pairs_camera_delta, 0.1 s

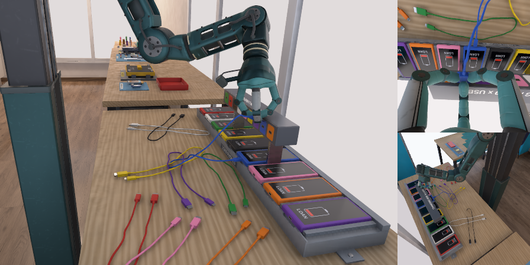R 154 -32 777, 13 91 39, 22 -41 89, 10, tips 0 -17 137, 14 8 137, -6 3 132. Base. Camera 412, 4 -93 -36

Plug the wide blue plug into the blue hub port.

position x=+4 y=-4 z=-1 rotation rx=+0.0 ry=+0.0 rz=-0.1 grip=-10 thumb thumb_x=+0 thumb_y=+5 thumb_z=-3 index index_x=-8 index_y=-2 index_z=-5 middle middle_x=+0 middle_y=+0 middle_z=+1 | base forward=+0 left=+0 turn_left=+0.0
